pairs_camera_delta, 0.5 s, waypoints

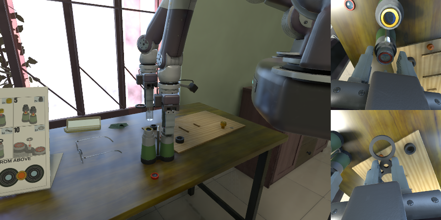R -67 -28 758, -2 94 33, -28 -32 91, 22. L 8 58 636, -2 95 33, -19 -32 93, 45. Base. Camera 382, 3 -94 -33

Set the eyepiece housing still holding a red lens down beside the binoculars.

R: rotation rx=+0.1 ry=+0.0 rz=+0.0 grip=-22 | L: position x=+0 y=-7 z=-2 rotation rx=-0.1 ry=+0.0 rz=-0.1 grip=-45
